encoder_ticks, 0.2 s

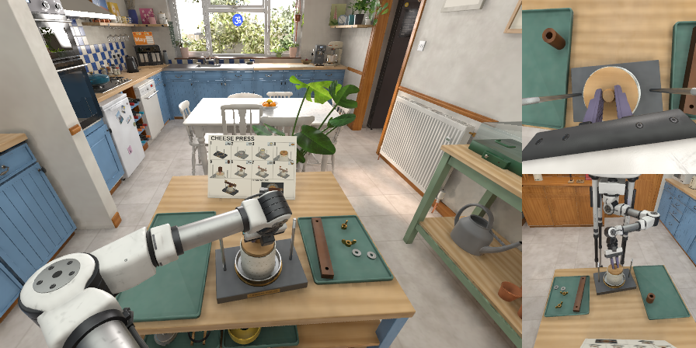R joints -67 90 90 124 118 87 -84, 735 82 163, 42 22 -88, 44 -90 -1, 21. Torso joints 678. Base. Camera 259 11 691, 84 11 -53, 13 -99 0
1290,3074,3070,3454,3390,3041,1097,21,678,0,0,2048

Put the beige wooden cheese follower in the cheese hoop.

1290,3069,3077,3454,3397,3038,1095,0,678,0,0,2048
